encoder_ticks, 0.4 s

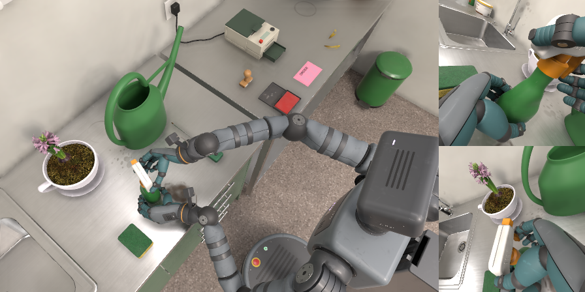R joints 92 -8 -88 51 -106 42 -75, 585 229 184, 0 85 -53, 93 -20 -31, 81, tips 16 2 125, 20 98 125, 3 98 125, -12 91 122, -28 90 109. L joints 20 27 -22 106 -19 -67 125, 585 236 64, 84 -28 -46, -31 -95 0, 46, tips 15 -15 124, 20 -76 125, 4 -76 125, -13 -75 121, -28 -73 109. Torso joints 755. Camera 239 379 1037, 26 -39 -89, -78 -62 4
3098,1962,1050,2624,847,2531,1195,81,16,2,125,20,98,125,3,98,125,-12,91,122,-28,90,109,2273,2351,1793,3255,1837,1291,3467,46,15,-15,124,20,-76,125,4,-76,125,-13,-75,121,-28,-73,109,755

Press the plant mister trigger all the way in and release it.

3096,1955,1055,2604,856,2528,1174,96,16,-10,124,21,105,125,4,105,125,-13,103,122,-28,101,104,2273,2351,1793,3255,1839,1291,3467,31,16,-33,121,20,-67,124,4,-70,124,-12,-73,121,-28,-73,109,756
